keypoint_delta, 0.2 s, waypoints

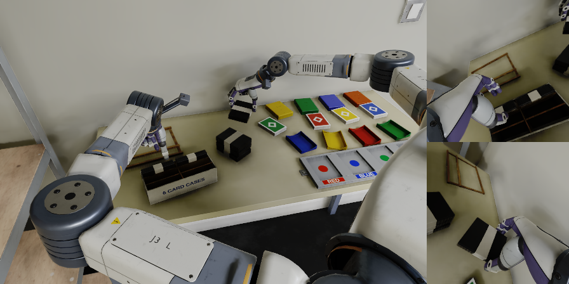R 93 587 940, -7 99 9, -93 -9 34, 69, tips 15 0 125, 24 84 126, 6 84 125, -10 42 56, -22 41 51. L -171 549 643, 17 98 -5, 46 -12 -88, 46, tips 15 -16 124, 24 -77 125, 7 -78 125, -10 -40 63, -22 -40 57. Base. Camera 671, -2 63 78, 100 3 0

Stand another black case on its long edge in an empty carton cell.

R511457407438500559470467537t500513501i499493500m499493499r500501500l501499501 L516486541566466490552497484t500501500i500500500m500500500r500500502l501500502 B500500500
